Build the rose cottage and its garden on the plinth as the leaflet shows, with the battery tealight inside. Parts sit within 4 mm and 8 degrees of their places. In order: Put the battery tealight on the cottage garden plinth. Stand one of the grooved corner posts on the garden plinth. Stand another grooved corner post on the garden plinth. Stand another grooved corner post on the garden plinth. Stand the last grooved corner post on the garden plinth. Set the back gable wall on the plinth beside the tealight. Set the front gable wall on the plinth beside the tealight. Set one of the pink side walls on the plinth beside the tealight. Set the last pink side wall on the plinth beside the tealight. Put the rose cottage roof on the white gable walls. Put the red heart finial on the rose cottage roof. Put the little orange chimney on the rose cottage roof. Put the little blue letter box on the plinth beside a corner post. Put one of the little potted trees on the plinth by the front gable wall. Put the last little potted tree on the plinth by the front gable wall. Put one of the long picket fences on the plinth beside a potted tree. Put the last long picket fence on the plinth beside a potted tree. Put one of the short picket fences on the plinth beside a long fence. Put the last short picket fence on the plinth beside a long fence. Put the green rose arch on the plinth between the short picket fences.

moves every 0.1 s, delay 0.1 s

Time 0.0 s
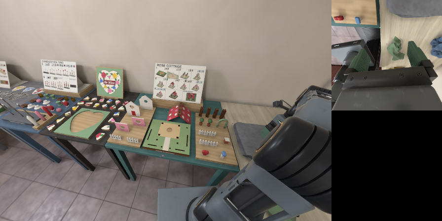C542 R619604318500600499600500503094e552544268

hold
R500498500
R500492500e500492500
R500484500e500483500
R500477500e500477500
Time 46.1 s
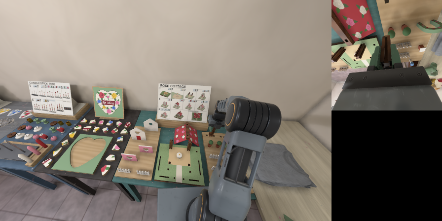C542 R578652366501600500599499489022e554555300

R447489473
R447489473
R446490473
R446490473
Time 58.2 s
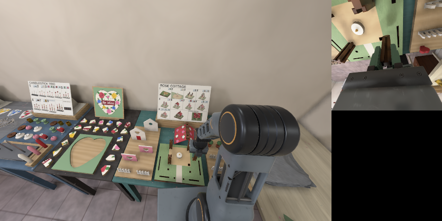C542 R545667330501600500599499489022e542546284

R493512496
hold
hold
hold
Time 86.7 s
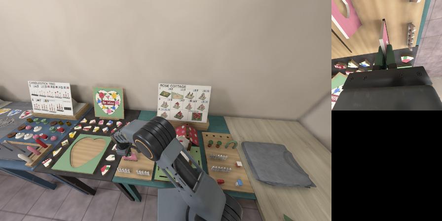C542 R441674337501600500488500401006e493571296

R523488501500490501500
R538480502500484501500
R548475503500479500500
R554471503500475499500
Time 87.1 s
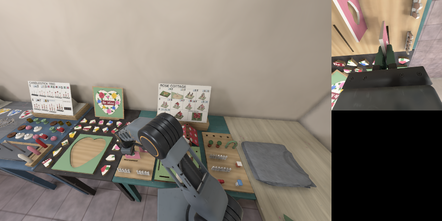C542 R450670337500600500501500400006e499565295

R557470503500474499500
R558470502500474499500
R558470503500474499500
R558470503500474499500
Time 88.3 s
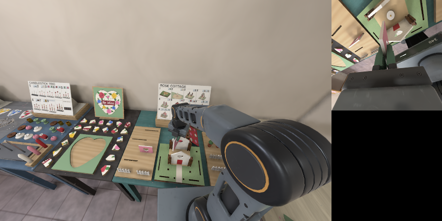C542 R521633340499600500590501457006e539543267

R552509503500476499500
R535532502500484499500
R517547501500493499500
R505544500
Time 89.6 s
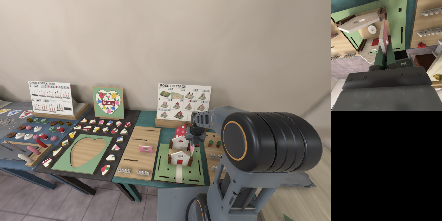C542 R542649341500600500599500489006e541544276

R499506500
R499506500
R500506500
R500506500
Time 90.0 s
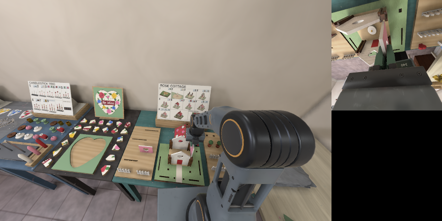C542 R541652341501600500599499489006e541545278

R500505500
hold
hold
hold
R500508500
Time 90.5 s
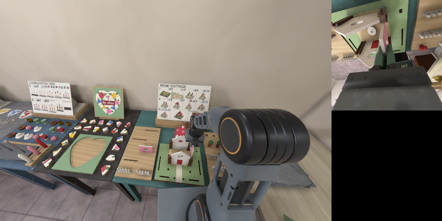C542 R541654341501600500599499489006e541545279

R500517500
R501523500
R501525500
R500526500501500500500
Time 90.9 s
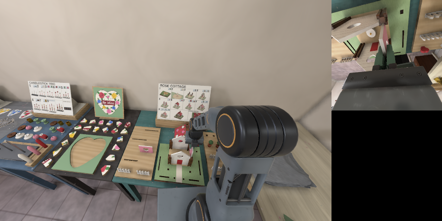C542 R541659341501600500599499489006e541547284

R500526500
R500525500
R500523500
R500517500
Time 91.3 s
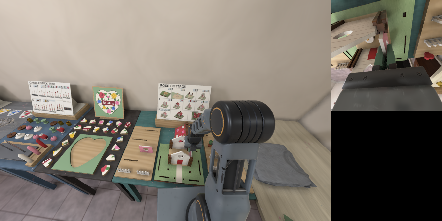C542 R541670341501600500599499489006e541550293

R500510500
R501504500
hold
R500501500
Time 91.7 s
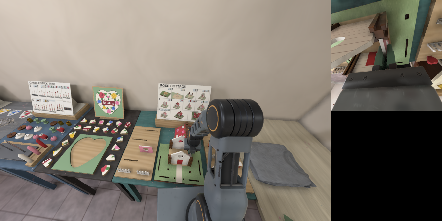C542 R541675341501600501599499489006e541552298

hold
R500501500500500500513
hold
hold
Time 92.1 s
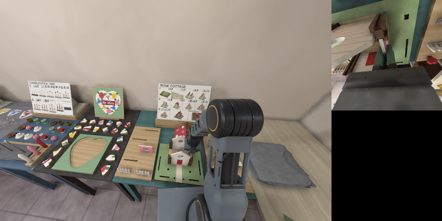C542 R542675341501600501599499489006e541552298

hold
hold
hold
R500489500
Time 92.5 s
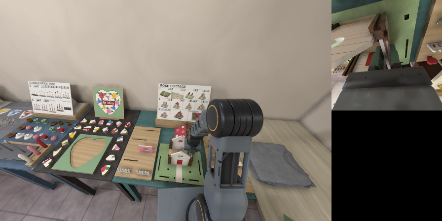C542 R542676341501600501599499489019e541553298

R498479500500501500507
R491471501500505500500
R482472503500511500500
R469482507500519500500
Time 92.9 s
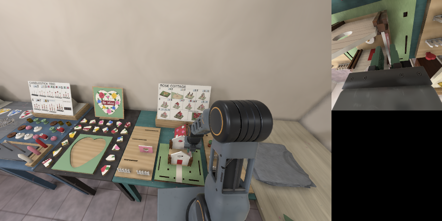C542 R540668341501600501599499487021e540549292

R458494508500525500500
R453501509499528500500
R452502510500529501500
R453502509500529501500
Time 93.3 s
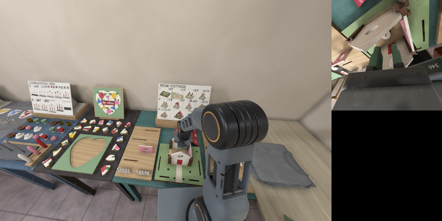C542 R525664344502600500590499455026e534549290

R453502509500529501500
R452503509500529501500
R452503510501529501500
R452502510501529500500
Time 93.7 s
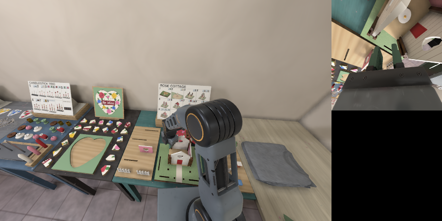C542 R505665348501600500563499423026e526552295

R452502510500529500500
R452502510500529501500
R453502509500529501500
R455502508500528501500
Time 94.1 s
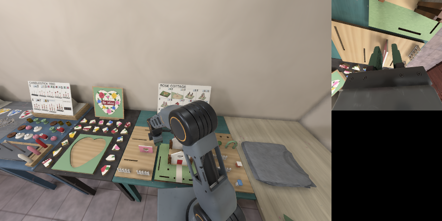C542 R485665352502600500526500404026e516558299

R459503508501525501500
R471508506501518501500
R484513503500510500500
R494510502500504500500
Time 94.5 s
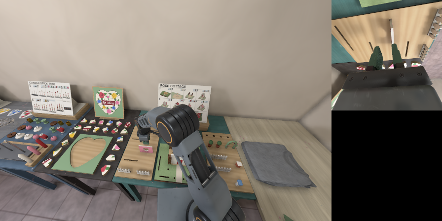C542 R469667355501600501492501400026e508564302

R499504501
hold
hold
hold
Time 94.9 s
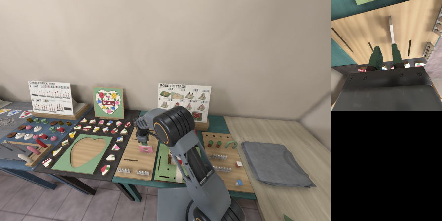C542 R467670356501600501488501401026e506566303

R500505494
R500511488500500501500
R499518488
R500522492500499501474
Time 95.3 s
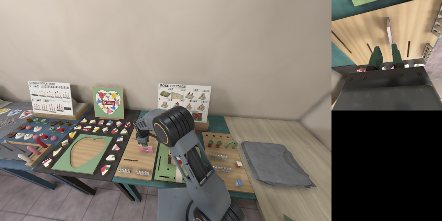C542 R467672353501600501488501401026e506566303

R500522496
R500518499500500500500
R500510500
hold
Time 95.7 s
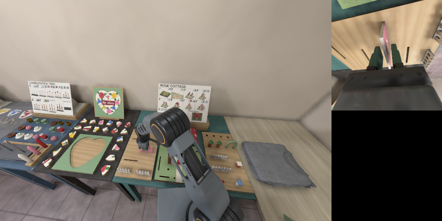C542 R467680351500600501489501401020e503569305

hold
hold
hold
R500498500
R500492500
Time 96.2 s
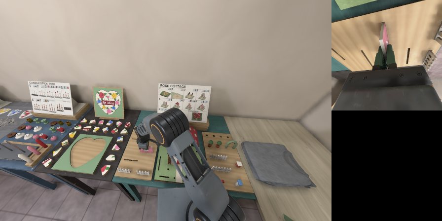C542 R467681351500600501489501401006e503570305

R500486500
R500484500
R500485500
R500491500
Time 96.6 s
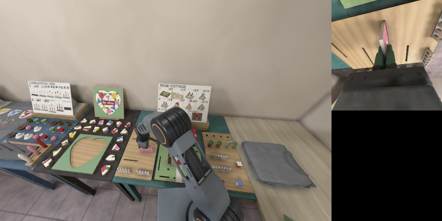C542 R467677351500600501489501401006e504567304

R500496500
hold
hold
R503491500500497500500
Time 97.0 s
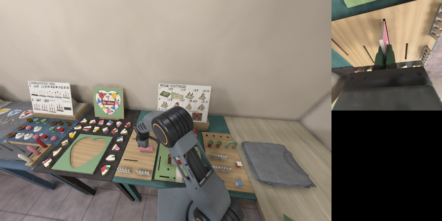C542 R467674351500600501489501401006e505566303

R508481499500492500500
R516477498500484500500
R523480496499477500500
R527481496499472500500
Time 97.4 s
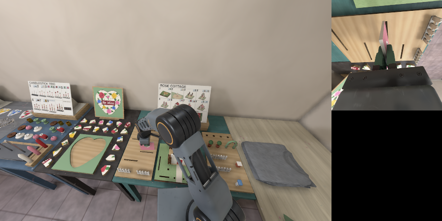C542 R471667351500600501505501400006e509562300

R528480496500470500500
R529480496500470500500
R529480496500470499500
R528480496500470499500
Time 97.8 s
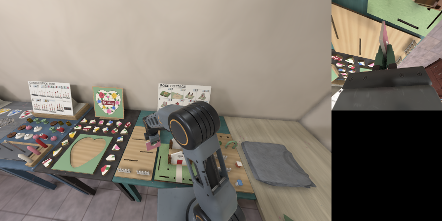C542 R483659349499600500546500411006e517555295

R528480496500470500500
R528480496500470500500
R529480496500469500500
R529480496500469499500
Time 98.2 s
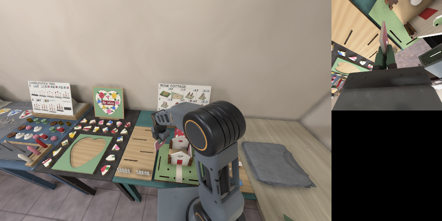C542 R495651347500600500579501439006e525550288

R528481496500470499500
R527487496500471499500
R524496496500474500500
R516509498500483500500
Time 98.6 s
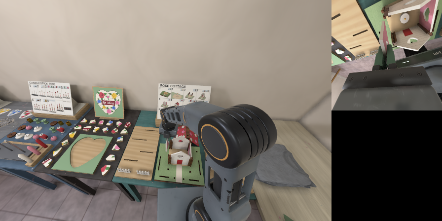C542 R508644345500600500598500482006e533546280

R507517499500492500500
R502514500
hold
hold
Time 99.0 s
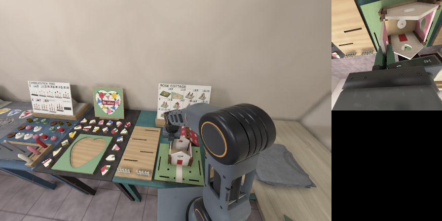C542 R510649345500600500599500489006e532546282

hold
hold
R500501500
R500503500500500499500
R500505500
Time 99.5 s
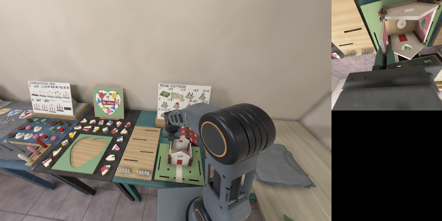C542 R510649345500600500599500489006e532546282

R499506500
R500506499
R500506500
R500506500
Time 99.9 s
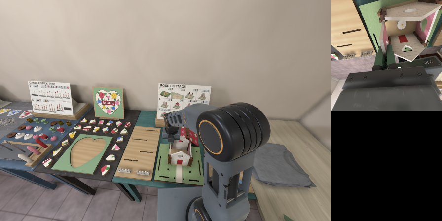C542 R509652344501600500599499489006e532547284

R500504500500501500500
hold
hold
hold
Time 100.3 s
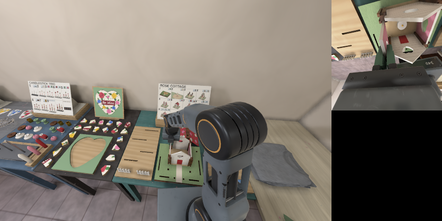C542 R509653344501600500599499488006e531547285

R500508500
R500517500
R500523500
R501525500
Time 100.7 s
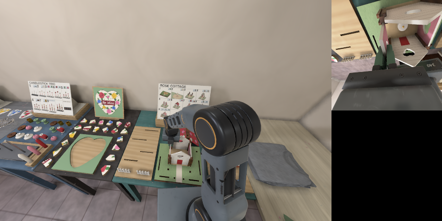C542 R509658344501600500599499488006e530548287

R501526500
R500526500
R500525500
R500523500
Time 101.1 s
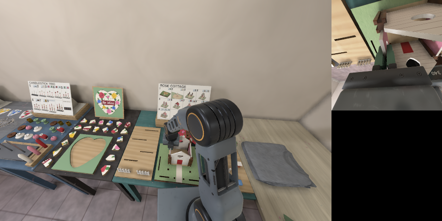C542 R509669344501600500599499488006e528552294

R501517500
R501511500
hold
hold
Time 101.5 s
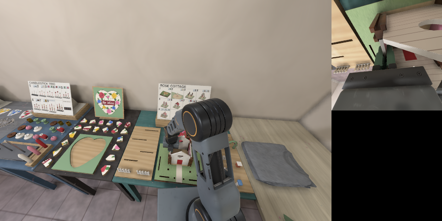C542 R509675345500600500599500488006e526555299

R500500500
hold
hold
R500500500500500500513
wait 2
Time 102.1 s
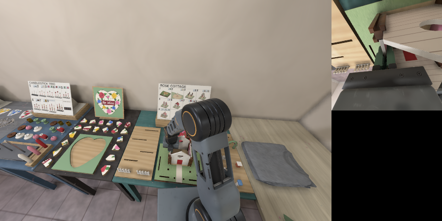C542 R509675345500600500599500488006e526555300

hold
hold
hold
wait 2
R500488500
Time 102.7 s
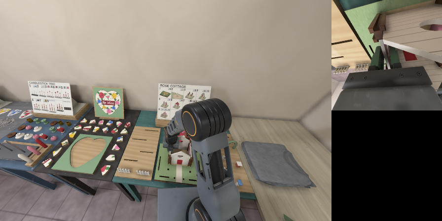C542 R509675345500600500599500488019e526555300

R500474500
R501458501
R504449505500500500525
R514449517
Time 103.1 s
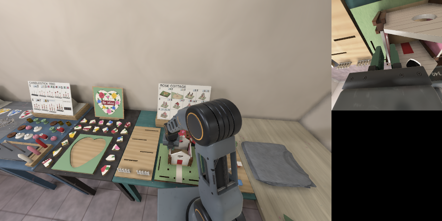C542 R510666345500600500599500488019e528551293

R524458529
R534476541
R539492548
R542502551
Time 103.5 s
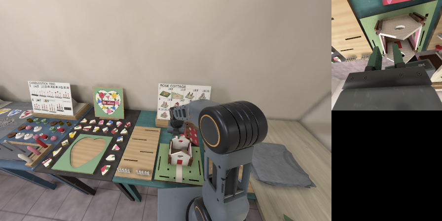C542 R518648355500600500599500488034e534549289

R542506551500500499500
R541513548
R538522545
R529536535
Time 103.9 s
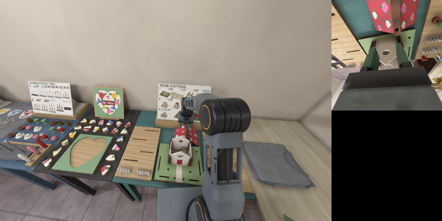C542 R536650376501600499599499488044e538556304

R519546523
R510543512
R504531505
R501517501
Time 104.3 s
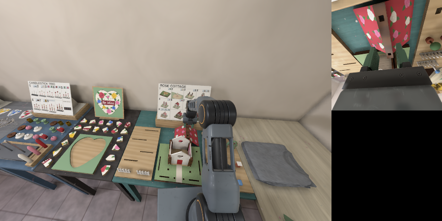C542 R544666386501600499599499488044e542568317

hold
hold
hold
hold
R499510500
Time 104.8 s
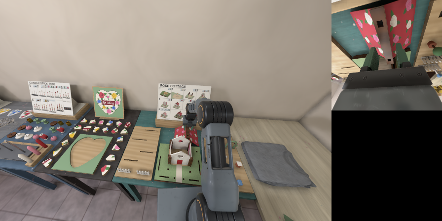C542 R545670387501600500599499488044e542570319

R499519500500500500472
R499524500
R500520501
R500512500
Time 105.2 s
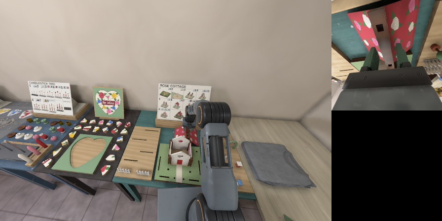C542 R544678386501600500599499488041e542574322

hold
hold
hold
hold
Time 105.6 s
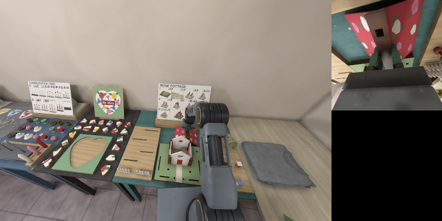C542 R544680387501600500599499488024e542575323

R500499500
R500495500
R500489500
R500487500
R500488500
R500493500
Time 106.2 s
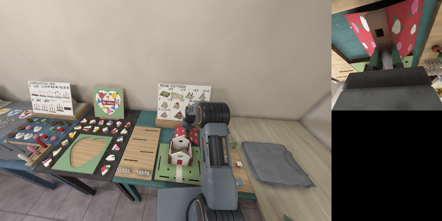C542 R544677387501600500599499488024e542573321

hold
hold
R500489500
R500476500
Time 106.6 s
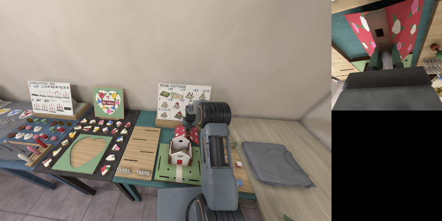C542 R544675387501600500599499488024e542572321

R500459500
R500448500
R500441500
R499440497
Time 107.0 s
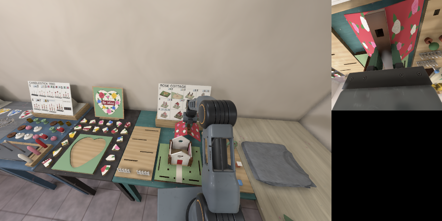C542 R544660387501600500599499488024e542565315

R495443488
R490451475
R483473460
R479494450
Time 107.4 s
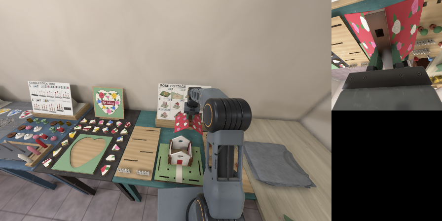C542 R542637381501600500599499488024e541556303

R477509445
R477514445
R477516447
R479515451499499501500
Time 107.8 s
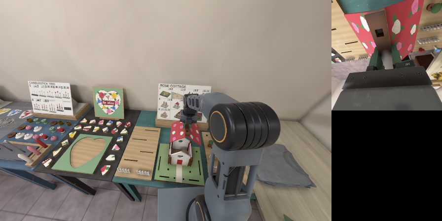C542 R533638360501600501599499488024e538547286

R484512461
R490508474
R494504487
hold
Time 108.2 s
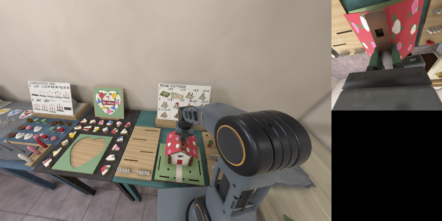C542 R526643344501600500599499489024e538544276

hold
hold
hold
R500501500
R500503500
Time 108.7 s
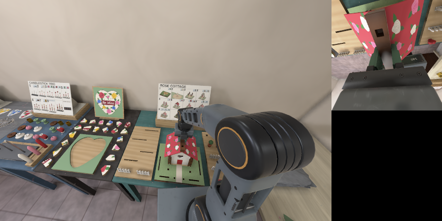C542 R525643343500600500599500489024e538544275

R500505499
R500506499
R500506500
R500505501
